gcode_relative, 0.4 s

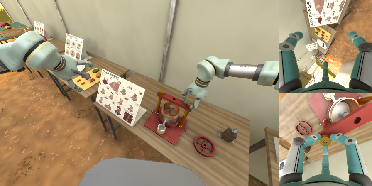R 542 -243 257, 0 0 -100, 100 -6 0, 29, tips 0 -23 147, 20 11 146, -20 11 146. L 509 343 442, 64 18 -74, -71 -22 -67, 130, tips 0 74 147, 63 -36 147, -63 -36 147. Base. Head 6 44. Camera 108 9 737, 72 7 -70, 10 -100 0

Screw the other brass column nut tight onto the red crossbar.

T1 G91 G1 X-0.9 Y-0.1 Z-0.3 A-0.1 B0.0 C-23.3 S30.3
T1 M100 (thumb) 0.0 0.4 1.7
T1 M100 (index) -2.7 -1.5 1.6
T1 M100 (middle) -1.1 0.8 1.9
T2 G91 G1 X0.0 Y0.0 Z0.0 A0.0 B0.0 C0.0 S130.7
